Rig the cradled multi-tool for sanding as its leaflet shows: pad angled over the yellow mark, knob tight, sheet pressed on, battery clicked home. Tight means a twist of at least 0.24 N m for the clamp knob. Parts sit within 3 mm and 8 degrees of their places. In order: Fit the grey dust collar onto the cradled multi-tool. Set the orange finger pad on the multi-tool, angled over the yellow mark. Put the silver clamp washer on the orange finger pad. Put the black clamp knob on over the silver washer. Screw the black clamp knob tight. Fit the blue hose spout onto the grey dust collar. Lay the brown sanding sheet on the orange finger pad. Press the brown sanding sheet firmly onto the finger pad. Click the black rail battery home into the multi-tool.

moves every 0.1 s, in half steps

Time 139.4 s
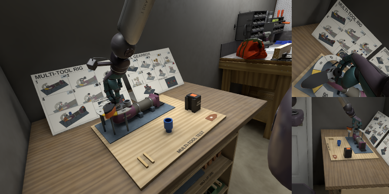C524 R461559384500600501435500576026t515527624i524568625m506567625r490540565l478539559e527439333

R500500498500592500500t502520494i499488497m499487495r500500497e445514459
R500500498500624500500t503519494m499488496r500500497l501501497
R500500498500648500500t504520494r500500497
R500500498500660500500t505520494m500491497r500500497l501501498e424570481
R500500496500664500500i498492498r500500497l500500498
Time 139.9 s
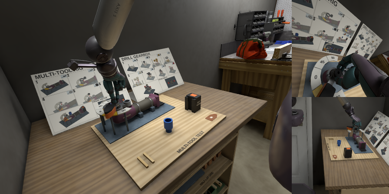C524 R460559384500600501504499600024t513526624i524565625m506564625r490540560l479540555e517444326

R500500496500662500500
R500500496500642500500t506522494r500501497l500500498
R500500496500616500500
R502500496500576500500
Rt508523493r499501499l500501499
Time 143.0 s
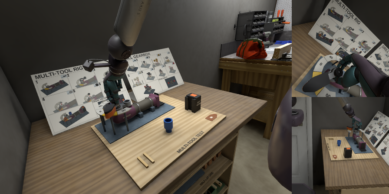C524 R460560384500600500444500583028t514527625i524570625m506570626r490540566l478539559e525439331

R502500502500604502500t502517495i499491498m500490497r500500497l501500498
R502498500500622502500t504528489i498486496m499485494e441534469
R502498500500630500500t505533486i498485495m499484493r500500497l501500497
R502498498500618500500t506534486r500500497
R504498498500600498500i498486496r500500497l500500498
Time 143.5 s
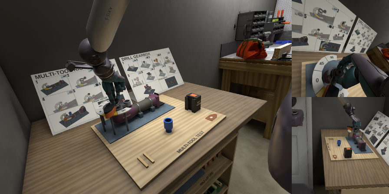C524 R460560384499600500515500599023t513529624i524566624m506567625r490540562l479539556e515445326

R504498500500592500500r500500497l500500498
R504498500500592500500m500484494r500500497l500501498
R504498500500592500500
R506498500500588500500t508533486r500501498l500501498e464570509
R506498500498578500500
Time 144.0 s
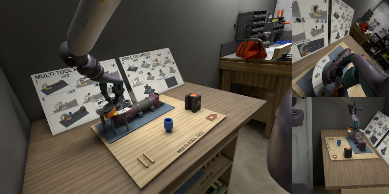C524 R460560384499600501567500574023t511529624i524566625m507567625r490541558l479541553e508456327

R506498498498568500500
R506498498498548500500t510533486r499501498l500501498
hold
hold
Rt512533486m498483493r500502499
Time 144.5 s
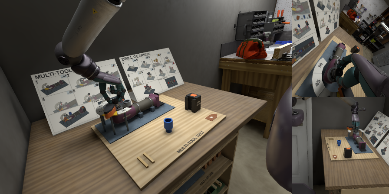C524 R460560384500600500583500556023t511529624i524566625m507567625r490542556l478542551e506463328

hold
hold
R506498500500518500500
R506498500500536500500
R506498500500548500500
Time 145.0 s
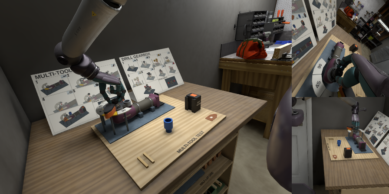C524 R460560384500600500588500548023t513529624i524566625m505566625r490543555l478542551e505465328

R506498500500550500500t512533485i497485495m500485493e494564522
R506498500500536500500
hold
R506496498498512500500
hold
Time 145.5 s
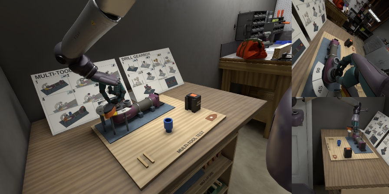C524 R460560384500600501595500531022t513529624i524566625m506567625r490543555l478542551e504472331

hold
Rt513533485
R508498498500506500500
R508498500500520500500
R506498500500536500500
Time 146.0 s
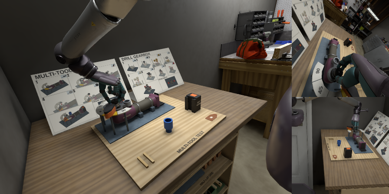C524 R460560384500600500596500527022t513529624i525566625m506567625r490543555l478542551e504474331

R506498500500546500500
R506498500500548500500t514533485
R508498498500538500500
hold
hold
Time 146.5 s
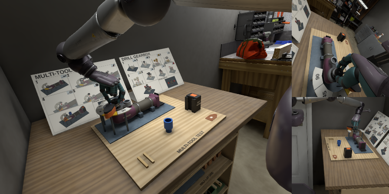C524 R459560384500600501600500505022t513529624i525566625m506568625r490543555l478542551e503485333

hold
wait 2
R508496498t508518495i498492498m500491497
Rt500499500i500499500m500499500
Rt500498500i500502500m500502500
R506494496t501497500i500505500m500504500
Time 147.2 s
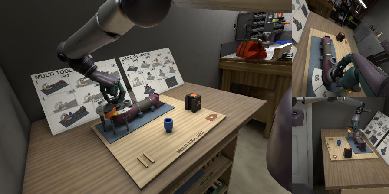C524 R460560384500600501600500503028t512526624i525568625m506569625r490543555l478542551e503485333

R506482498t502491500i500510500m500510500r500499502l500499501
R506468498t503490500i499509500m500506500r500496503l501497503
R506452500t502494500i499504500m500502500r500499505l501498505
R506446498t501499500r500499504
R504456498r500500506l500500502
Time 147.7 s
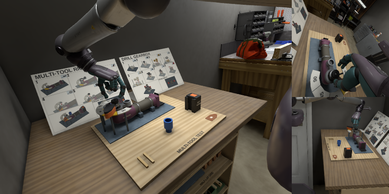C524 R460553384500600501600500502043t515518624i524576625m506575625r490541561l479539556e504481333

Rl500500502
Rr500500504
Rl501500502
hold
Rl500500502
hold
Rl500500501
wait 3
R526504492500502500500t500498500i500502500m500502500e520468516
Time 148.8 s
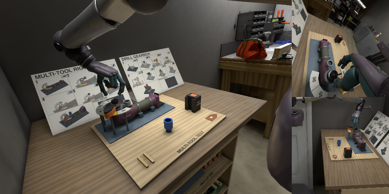C524 R460551384500600501600500502042t515518624i524576625m506575625r490540566l478539559e504479333

R552512483e536430521
R588522471500506502500e557392529
R615532458500508502500e566384527
R631542450498510502500e568392521
R639550446498510500500
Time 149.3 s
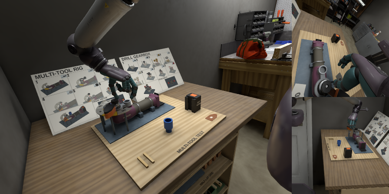C524 R474556379499600501600501499046t515516624i524578625m506577625r490540566l478539559e514462337

R641556446498510500500
R641560446498510498500
R641564448498510500500
R635562450498510500500
R617554456500508500500
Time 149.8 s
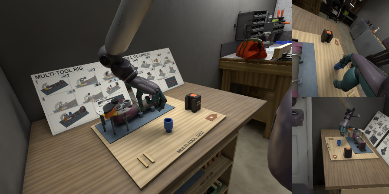C524 R500567370499600500600501492046t515516624i524578625m506577625r490540566l478539559e525450340

R593542464500506500500
R562528477
R536516485
R518508494
hold
